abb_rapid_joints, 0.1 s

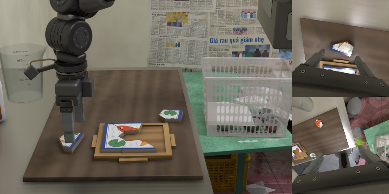R joints 149 -5 -143 88 -31 60 -173, 524 -61 1253, 0 0 -100, 0 -100 0, 110. L joints 106 41 -128 75 -66 18 -55, 590 437 968, 0 0 -100, 2 -100 0, 95. Torso joints 775. Base. Camera 336 1394 1426, 9 -92 -37, -100 -10 -1
T_ROB_R: MoveAbsJ [149.0,-4.6,-143.1,88.4,-30.6,60.1,-172.7], vmax, fine, tool0;
T_ROB_R: g_MoveTo 110.0;
T_ROB_L: MoveAbsJ [105.9,40.6,-127.8,75.1,-66.4,18.5,-54.5], vmax, fine, tool0;
T_ROB_L: g_MoveTo 95.3;
Set_torso [775.4];
Set_base [0.0,0.0,0.0];

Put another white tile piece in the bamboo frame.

T_ROB_R: MoveAbsJ [149.0,-4.7,-143.1,88.3,-30.6,60.1,-172.7], vmax, fine, tool0;
T_ROB_L: MoveAbsJ [105.2,40.5,-127.8,74.7,-65.8,18.2,-54.5], vmax, fine, tool0;
